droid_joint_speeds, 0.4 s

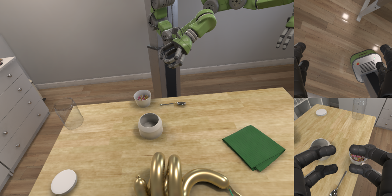R joints 16 -29 86 68 59 143 -86, 345 -495 247, -29 -80 -53, -94 35 0, 20, tips 18 -18 130, 18 18 131, -18 17 130, -18 -17 130. L joints 3 32 62 11 144 121 -155, 668 208 136, 11 -8 -99, -37 -93 4, 126, tips 18 74 147, 18 -74 147, -18 -74 147, -18 74 147. Torso joints 788. Camera 843 -1006 644, -61 47 -63, 69 72 -13

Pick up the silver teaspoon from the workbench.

[0.15, 0.05, 0.01, -0.04, 0.19, 0.19, -0.04, 0.84, 0.000, 0.000, 0.000, 0.000, 0.000, 0.000, 0.000, 0.000, 0.000, 0.000, 0.000, 0.000, 0.00, 0.00, 0.00, 0.00, 0.00, 0.00, 0.00, 0.00, 0.000, 0.000, 0.000, 0.000, 0.000, 0.000, 0.000, 0.000, 0.000, 0.000, 0.000, 0.000, 0.000]
